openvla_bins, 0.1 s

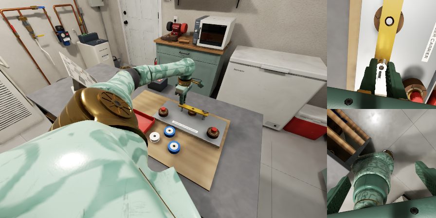R 368 366 208, 0 74 67, 44 61 -66, 110. L 111 -44 761, 1 74 67, -56 56 -61, 16. Base. Head 64 42. Camera 574, 0 -74 -68

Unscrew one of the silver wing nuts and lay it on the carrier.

128 128 128 128 128 128 255 124 118 129 128 121 121 0 128 128 128 128 128
